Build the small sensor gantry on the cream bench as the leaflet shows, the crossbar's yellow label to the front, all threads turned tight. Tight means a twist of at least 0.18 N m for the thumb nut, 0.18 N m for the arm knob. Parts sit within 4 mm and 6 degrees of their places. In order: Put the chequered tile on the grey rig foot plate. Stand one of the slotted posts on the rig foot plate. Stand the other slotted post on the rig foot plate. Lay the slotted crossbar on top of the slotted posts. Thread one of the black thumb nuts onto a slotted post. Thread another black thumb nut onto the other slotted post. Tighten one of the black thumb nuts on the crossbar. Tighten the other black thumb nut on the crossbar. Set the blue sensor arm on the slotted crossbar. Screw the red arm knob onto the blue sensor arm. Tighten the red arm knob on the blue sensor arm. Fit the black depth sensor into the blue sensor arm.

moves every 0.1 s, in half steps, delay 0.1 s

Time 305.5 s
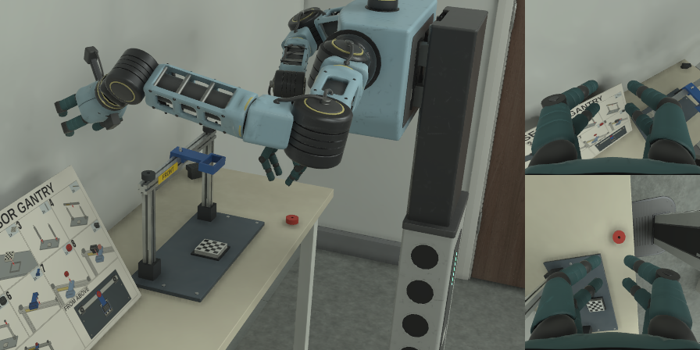C524 R525708701500600500590500457029t519477631i519523631m481522631r481477631e540635774 L426636601448557564578500563038t518527631i519473631m481473631r481527631e527616546

R536598522500480500500
R523570513500488500500
R512540507
hold
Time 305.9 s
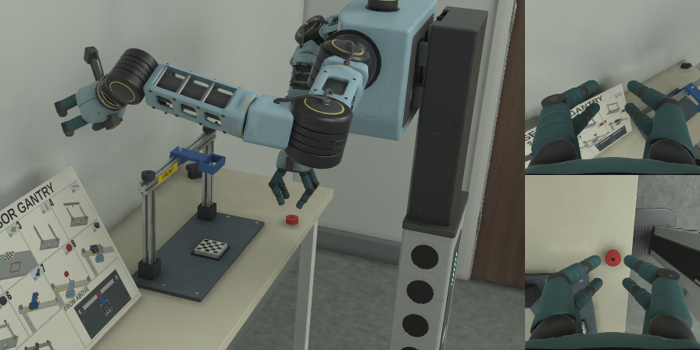C524 R529720704500600500594500465029t519477631i519523631m481522631r481477631e543639774 L426636601448557564578500563038t518527631i519473631m481473631r481527631e527616546

hold
hold
R502502501
R500522500
R499542497499502502500
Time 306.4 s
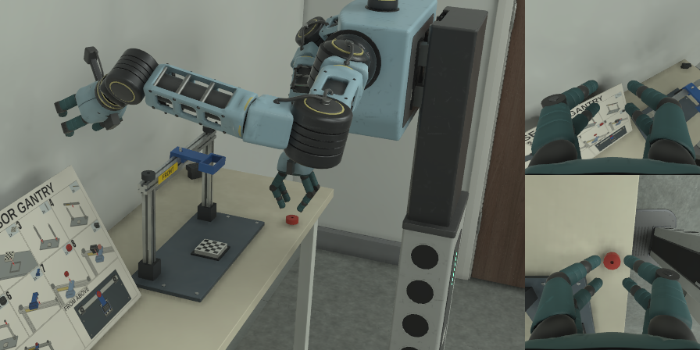C524 R529722704500600500594500466029t519477631i519523631m481522631r481477631e543640774 L426636601448557564578500563038t518527631i519473631m481473631r481527631e527616546

R501556498
R503556499
R502540501
hold
